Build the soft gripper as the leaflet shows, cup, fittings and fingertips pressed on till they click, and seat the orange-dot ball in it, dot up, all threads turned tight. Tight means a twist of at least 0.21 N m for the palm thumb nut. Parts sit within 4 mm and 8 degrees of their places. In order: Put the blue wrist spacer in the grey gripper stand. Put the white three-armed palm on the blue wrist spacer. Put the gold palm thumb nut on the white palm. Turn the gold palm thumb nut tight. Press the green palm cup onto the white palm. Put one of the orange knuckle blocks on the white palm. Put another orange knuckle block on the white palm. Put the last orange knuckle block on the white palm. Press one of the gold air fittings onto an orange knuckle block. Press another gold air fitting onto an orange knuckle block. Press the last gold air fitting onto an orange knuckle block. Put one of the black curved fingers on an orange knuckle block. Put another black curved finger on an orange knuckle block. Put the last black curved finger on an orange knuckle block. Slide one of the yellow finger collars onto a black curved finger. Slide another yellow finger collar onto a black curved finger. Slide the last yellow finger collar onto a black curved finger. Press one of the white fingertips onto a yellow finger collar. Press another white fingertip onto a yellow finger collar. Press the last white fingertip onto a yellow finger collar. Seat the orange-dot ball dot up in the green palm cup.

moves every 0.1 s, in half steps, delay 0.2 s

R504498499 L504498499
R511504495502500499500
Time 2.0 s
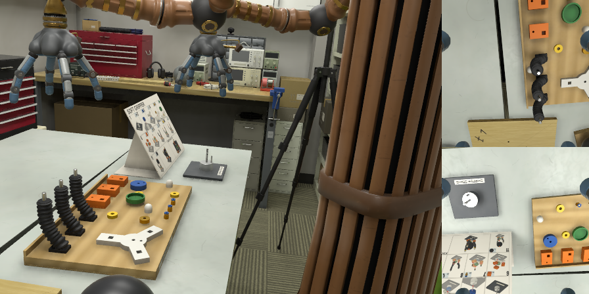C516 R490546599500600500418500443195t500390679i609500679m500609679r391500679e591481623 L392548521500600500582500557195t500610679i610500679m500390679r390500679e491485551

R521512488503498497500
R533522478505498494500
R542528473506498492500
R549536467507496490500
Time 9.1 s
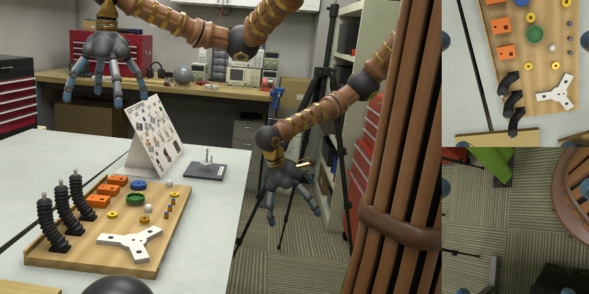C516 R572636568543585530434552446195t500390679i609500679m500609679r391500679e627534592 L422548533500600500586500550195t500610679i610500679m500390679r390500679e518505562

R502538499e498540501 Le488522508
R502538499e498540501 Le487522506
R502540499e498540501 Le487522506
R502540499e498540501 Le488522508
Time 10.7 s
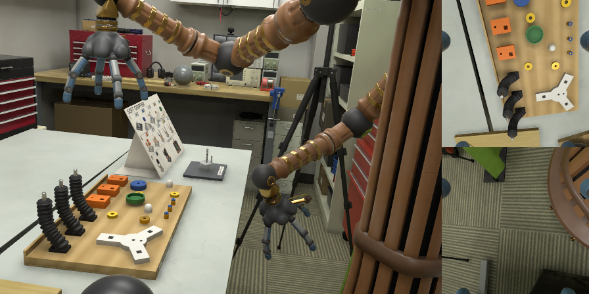C516 R572668568542585530434552446195t500390679i609500679m500609679r391500679e627567593 L422548533500600500586500550195t500610679i610500679m500390679r390500679e510518571

R502508499e498508499
hold
hold
R502500499
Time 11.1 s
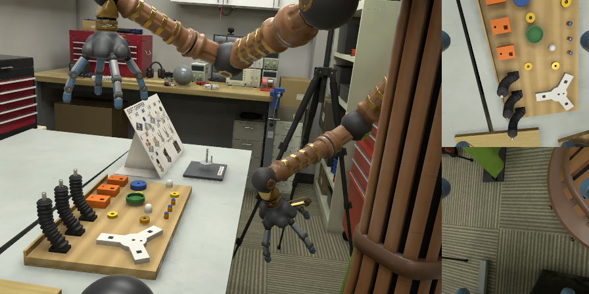C516 R572670568542585530434552446195t500390679i609500679m500609679r391500679e627569593 L422548533500600500586500550195t500610679i610500679m500390679r390500679e509519571

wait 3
Le503482510
Le508464521
Le509456523
Le508454521
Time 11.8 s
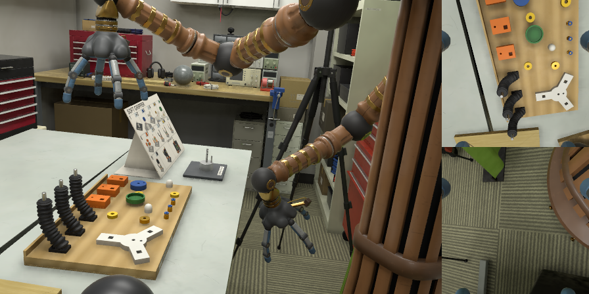C516 R572670568542585530434552446195t500390679i609500679m500609679r391500679e627569593 L422548533500600500586500550195t500610679i610500679m500390679r390500679e510517572

Le510452520
hold
hold
hold
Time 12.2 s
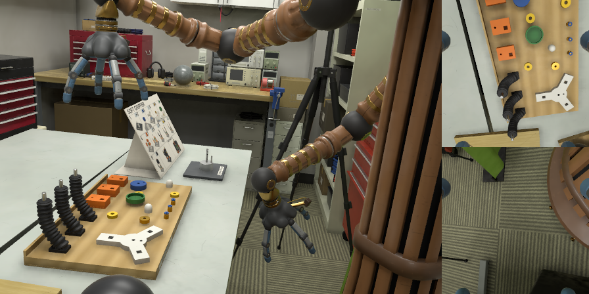C516 R572670568542585530434552446195t500390679i609500679m500609679r391500679e627569593 L422548533500600500586500550195t500610679i610500679m500390679r390500679e512507577

L507512509t500499500i499500500m500501500r501500500e513486511
L511526518t500493500i493500500m500507500r507500500e524470520
L516536527t500488500i488500500m500512500r512500500e532462524
L518544532t500489500i489500500m500511500r511500500e535480519
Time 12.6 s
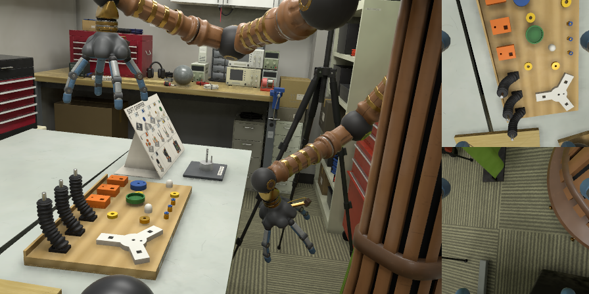C516 R572670568542585530434552446195t500390679i609500679m500609679r391500679e627569592 L422549534500600500586500550195t500609679i609500679m500390679r390500679e513504578

L520554540t500492500i489500500m500511500r511500500e537510512
L523566545t500495500i489500500m500511500r511500500e542532509
L525574551t500495500i489500500m500511500r511500500e545540506
L526578555t500494500i489500500m500511500r511500500e545540504
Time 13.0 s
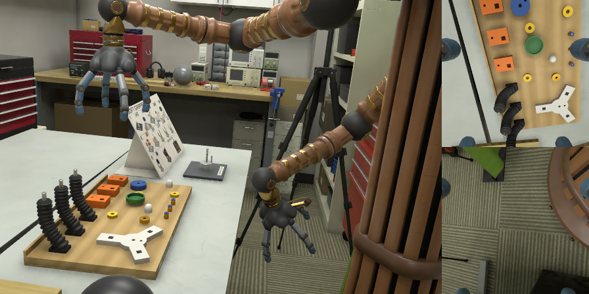C516 R572670568542585530434552446195t500390679i609500679m500609679r391500679e627569593 L425558540500600500586500550174t500597679i597500679m500403679r403500679e520501582

L528580554t500493500i489500500m500511500r511500500e544540502
L529580556t500492500i489500500m500511500r511500500e544540500
L526580555t500491500i489500500m500512500r512500500e541536499
L526582553t500491500i488500500m500512500r512500500e539550491
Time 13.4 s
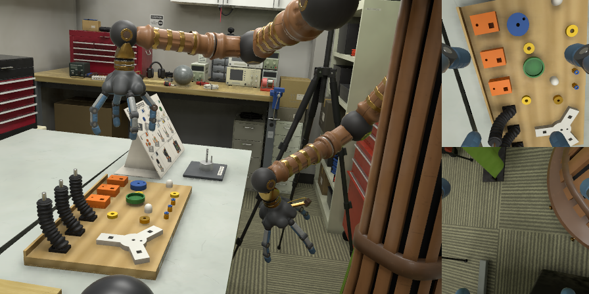C516 R572670568542585530434552446195t500390679i609500679m500609679r391500679e627570593 L431578553501600499586500550150t500588679i581500679m500419679r419500679e530509583

L525582549t500491500i488500500m500512500r512500500e533554486
L523580545t500491500i488500500m500512500r512500500e528542488
L519572536t500491500i488500500m500512500r512500500e516532489
L515564529t500489500i488500500m500512500r512500500e512528490
